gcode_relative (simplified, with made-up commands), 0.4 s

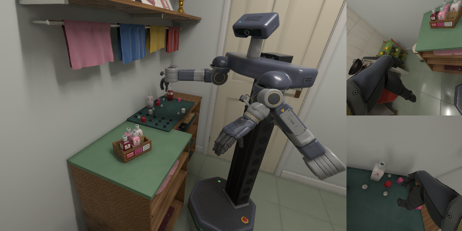R 318 -697 183, 0 1 -100, 35 -94 -1, 38, tips 15 20 124, 24 73 125, 7 73 125, -10 41 65, -22 39 59. L 293 293 264, 0 0 -100, -100 0 0, 96, tips 15 12 123, 21 -106 124, 4 -106 125, -13 -107 122, -28 -104 102. Base. Camera 677 765 678, -26 -85 -45, -96 28 4

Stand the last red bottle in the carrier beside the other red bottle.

T1 G91 G1 X-49.6 Y-79.8 Z-1.7 A0.0 B0.4 C-10.1 S37.7
